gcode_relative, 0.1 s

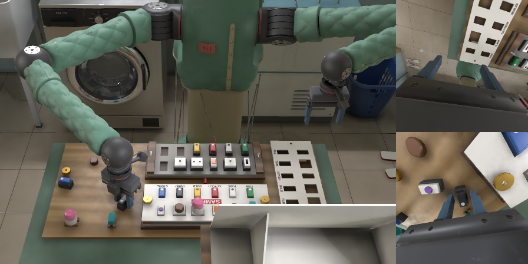R 845 -263 37, -1 0 -100, 48 88 0, 38. L 592 343 181, 0 0 -100, 7 -100 0, 90. Base. Camera 1801 -2 1232, -73 -3 -68, -6 100 2

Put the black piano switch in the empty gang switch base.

T1 G91 G1 X0.0 Y0.0 Z0.0 A0.0 B0.0 C0.0 S13.8
